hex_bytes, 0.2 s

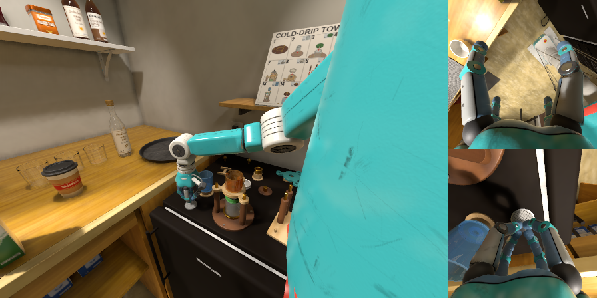R -127 406 434, 0 100 0, -100 0 2, 7, tips 0 -9 124, 10 0 123, 0 12 124, -11 0 123. L -395 17 34, 0 100 0, 53 0 85, 126, tips 0 73 123, 73 0 123, 0 -73 123, -73 0 123. Base. Head -58 25. Camera 445, 0 42 91, 100 0 0

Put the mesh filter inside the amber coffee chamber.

8057EF79F800800800FFF800800800800800800800800800800800800800800800800800800000800800800800800800800800800800800800800800800800800
